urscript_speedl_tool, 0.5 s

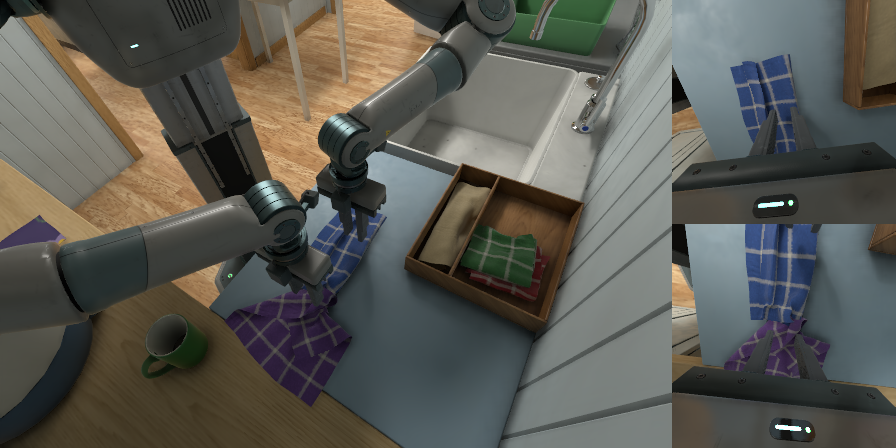R -122 606 279, 0 100 1, 83 0 -55, 40. L -23 619 427, 0 100 0, 83 0 -56, 25. Base. Camera 669, -9 81 59, 99 11 0

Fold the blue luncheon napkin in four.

speedl(in_tool([-0.021, 0.030, -0.003, 0.00, 0.00, 0.00]), a=5) # right
rq_move(175) # right
speedl(in_tool([-0.045, 0.018, -0.002, 0.01, 0.01, 0.00]), a=5) # left
rq_move(205) # left
set_base([0.000, 0.000, 0.000])
